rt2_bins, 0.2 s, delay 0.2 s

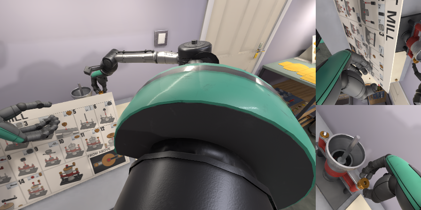R 482 -589 159, 3 0 -100, 94 -33 3, 19, tips 8 28 125, 31 58 126, 12 65 125, -10 41 62, -21 40 56. L 419 -286 283, -27 -95 -17, 1 -18 98, 30, tips 15 -24 124, 21 -69 126, 4 -69 125, -12 -70 122, -28 -72 109. Base. Head -73 38. Camera 44 -83 565, 20 -76 -62, -96 -29 4

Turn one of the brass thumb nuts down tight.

0 128 128 128 128 128 128 246 128 128 128 127 129 128 128 128 128 128 128 129 128 128 128 128 128 128 128 128 128 176 128 128 128 128 128 128 128 128 128 128 128 128 128 128 128 128 128 128 128 128
